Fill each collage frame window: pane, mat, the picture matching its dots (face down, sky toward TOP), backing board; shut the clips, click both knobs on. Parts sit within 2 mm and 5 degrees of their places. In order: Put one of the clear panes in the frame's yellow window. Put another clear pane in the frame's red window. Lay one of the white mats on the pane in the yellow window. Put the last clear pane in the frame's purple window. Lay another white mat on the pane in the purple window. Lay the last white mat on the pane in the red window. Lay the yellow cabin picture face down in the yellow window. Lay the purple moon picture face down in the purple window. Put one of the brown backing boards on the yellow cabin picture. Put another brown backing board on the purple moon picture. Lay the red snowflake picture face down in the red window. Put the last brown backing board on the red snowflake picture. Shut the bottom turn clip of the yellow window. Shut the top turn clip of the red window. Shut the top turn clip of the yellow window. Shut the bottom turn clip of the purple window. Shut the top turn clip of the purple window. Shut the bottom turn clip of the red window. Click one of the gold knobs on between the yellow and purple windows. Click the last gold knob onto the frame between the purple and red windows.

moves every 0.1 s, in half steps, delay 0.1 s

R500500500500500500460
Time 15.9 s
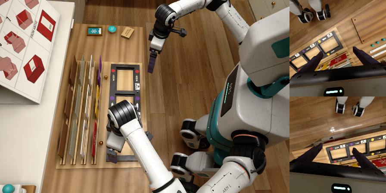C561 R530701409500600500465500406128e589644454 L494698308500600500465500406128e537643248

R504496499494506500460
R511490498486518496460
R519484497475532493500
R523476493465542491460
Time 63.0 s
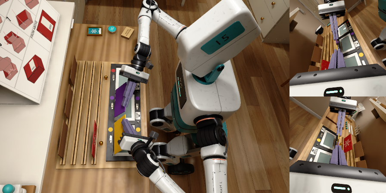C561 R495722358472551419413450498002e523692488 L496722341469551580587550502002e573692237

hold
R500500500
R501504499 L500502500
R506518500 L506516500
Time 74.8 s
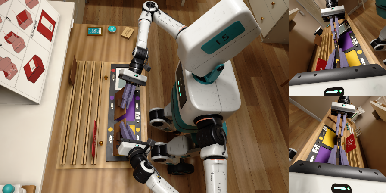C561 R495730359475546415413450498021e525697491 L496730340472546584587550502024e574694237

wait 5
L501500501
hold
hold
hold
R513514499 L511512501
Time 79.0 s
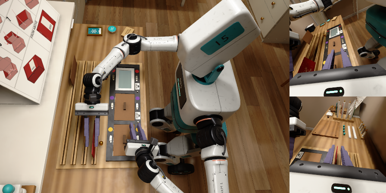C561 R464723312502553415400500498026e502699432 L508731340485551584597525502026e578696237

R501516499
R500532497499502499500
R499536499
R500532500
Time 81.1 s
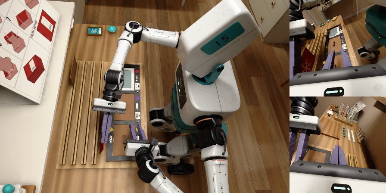C561 R476719317487551415403475499002e503691447 L508731340485551585597525502026e578696237

R525504606502500509500
R522508606504500507500
R519504606504500507500
R520504608504500507500
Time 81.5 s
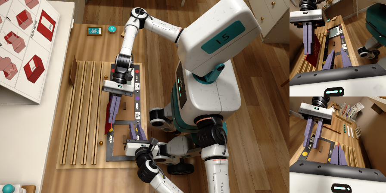C561 R482720340483551416406467500002e510690470 L508731340485551584597525502026e578695237

R522506606502500509500e568506592
R522506606502500509500
R519504606504500510500
R519504606505498509500
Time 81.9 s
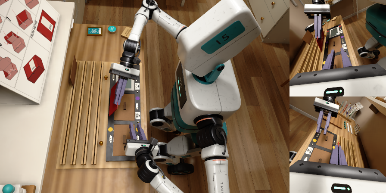C561 R487721363478551416408461500002e525692490 L508731340485551584597525502026e578695237

R520504605504498507500
R522506603502500509500
R521506599502500509500
R515504583502500506500
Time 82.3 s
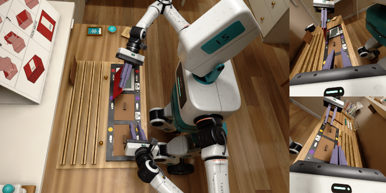C561 R492722385474551418411454500002e547695505 L508731340485551584597525502026e578695237

R510502563502500506500
R507500544
R507502529
R502502514
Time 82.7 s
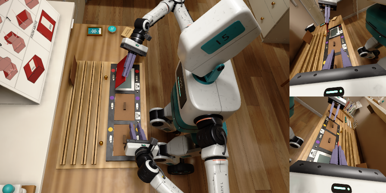C561 R495722400472550418413450499002e563696511 L508731340485551584597525502026e578695237

hold
hold
hold
R504516502501500501500
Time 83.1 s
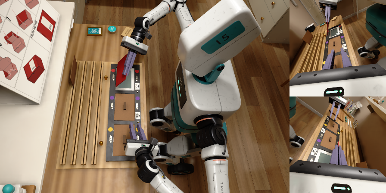C561 R495722402472551418413450499002e565695511 L508731340485551584597525502026e578695237

R508532501
R510534502501498501500
R507526502
R501514499
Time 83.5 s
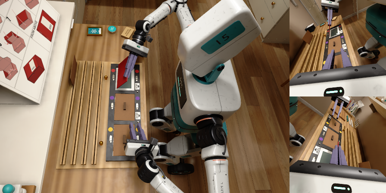C561 R496728402472551419414450498002e567696511 L508731340485551584597525502026e578695237

R496506496499498499500
R493504501493496498500
R493504507492496499500
R493504507493496501500
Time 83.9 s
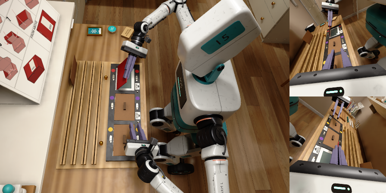C561 R496730402474549416413450498002e566697511 L508731340485551584597525502026e578695237

R493504504496498501524
R496504501
R497504503499500499500
hold
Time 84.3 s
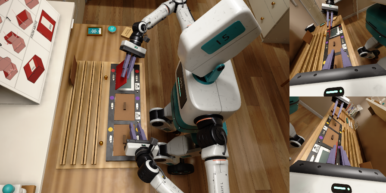C561 R494730403475547415414449498024e566697511 L508731340484551584597525502026e578695237

hold
hold
R513514499
R526528499499500499500
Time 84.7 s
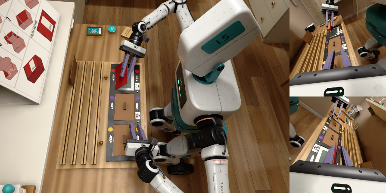C561 R495731403475546415414450498026e566697511 L508731340485551584597525502026e578695237

R531538499499500496500
R530540500501500492500
R525538502501500486500
R523530501501500483500
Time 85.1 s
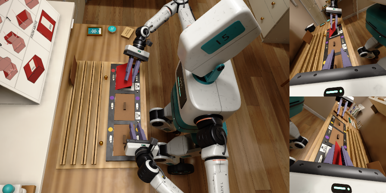C561 R501739403477547415411454498026e570697512 L508731340485551584597525502026e578695237

R520524501500500482500
R517518501501500480500
R514512501501500480500
R511500501501500483500
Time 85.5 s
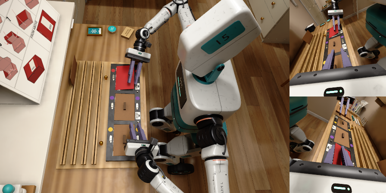C561 R505744403484550415406467498026e570698512 L508731340484551584597525502026e578695237

R504474499501500489500
R489450499499498493500
R452452500500498494500
R416464499502500493500e424504484
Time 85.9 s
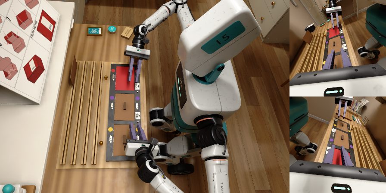C561 R504737403489551415403475498026e568697512 L508731340484551584597525502026e578695237

R400474498501500492500e414502478
R395478499499500493500e411500469
R394478501499500493500
R394476501500502494500
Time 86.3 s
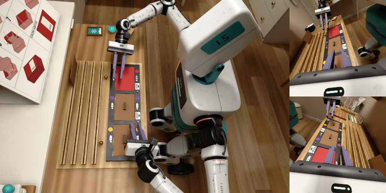C561 R482731403493552415402481497026e550698507 L508731340484551584597525502026e578696237

R395478499500502494500
R395478499500502494500
R394478501500502494500
R394478501500502494500
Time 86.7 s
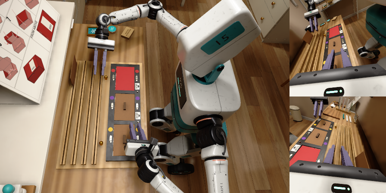C561 R459726403496552415401486497026e531698496 L508731340484551584597525502026e578696237

R402484501500502494500
R409488500502502493500
R422494502
R435500502502502496500
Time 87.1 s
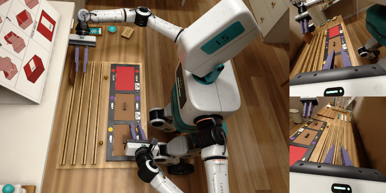C561 R439722403499552415400492496026e515696478 L508731340484551584597525502026e578696237

R447504504
R462504502500502497500
R477504501
hold
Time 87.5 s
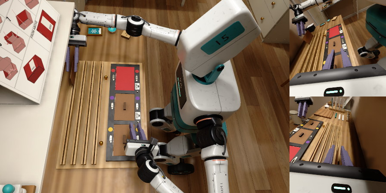C561 R430723403500552415400495497026e505693457 L508731340484551584597525502026e578696237

hold
hold
hold
hold
R509500508
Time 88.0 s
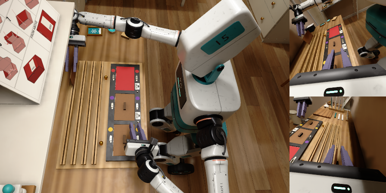C561 R429723403499553415400494497026e504692452 L508731340485551584597525502026e578696237

R523500514
R534498521500502500500
R550500523e546508601
R568504531e559506606
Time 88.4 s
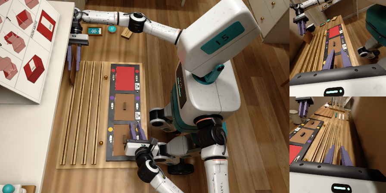C561 R433723406499553415400494498026e509694467 L508731340485551584597525502026e578696237

R578512537500500500500
R584522541
R587528541500498497500
R587530541
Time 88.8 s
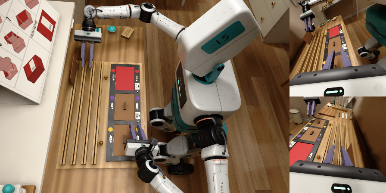C561 R449725413497553416400494499026e523697488 L508731340485551584597525502026e578695237

R587530541499498496500
R585532542500500494500
R584532541
R585532539500498497500
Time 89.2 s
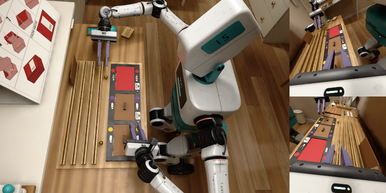C561 R468732422499554416400497499026e540699502 L508731340485551584597525502026e578695237

R583530539499498496500
R576530537499498496500
R565524531
R551518524500498497500
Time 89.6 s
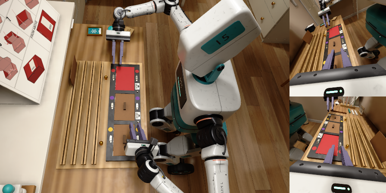C561 R486739431500553415400499499026e558699509 L508731340485551584597525502026e578695237

R536514516
R523510511500498497500
R512506505
hold
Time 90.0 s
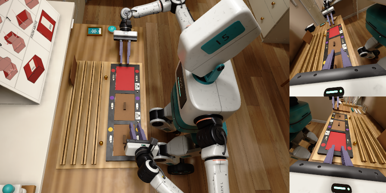C561 R494742435501553415400500499026e566698511 L508731340485551584597525502026e578695237

R500500500
hold
hold
R500508500
R500518500
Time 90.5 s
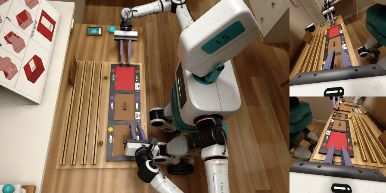C561 R495742435502553415400500498026e566698511 L508731340485551584597525502026e578695237

R500520497
R500514497
R500508494
R499502493
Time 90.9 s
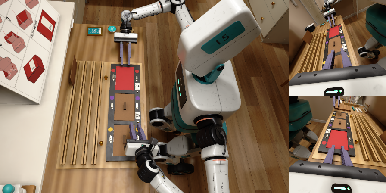C561 R495746434502553415400500498026e565699511 L508731340485551584597525502026e578695237

R501500492
R501500492
R501500492
R501500492
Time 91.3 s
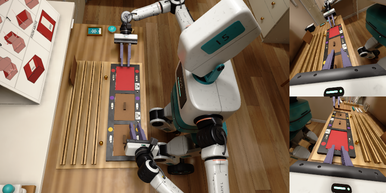C561 R495746432502553415400500498026e565699511 L508731340484551584597525502026e578695237

hold
R500498497
R497488497
R495474497
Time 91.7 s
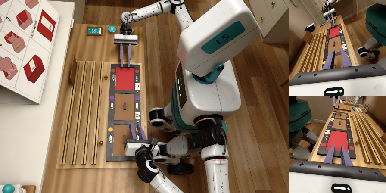C561 R495746431502553415400501498026e565699511 L508731340485551584597525502026e578695237

R490468495
R488466492
R490474495
R496488498
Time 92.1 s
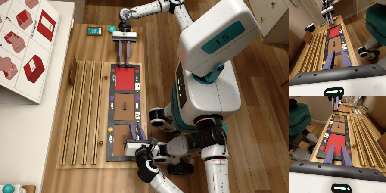C561 R493739430502553415400500498026e563699511 L508731340485551584597525502026e578695237

hold
hold
R478494490500498503500
R454486482e453500489
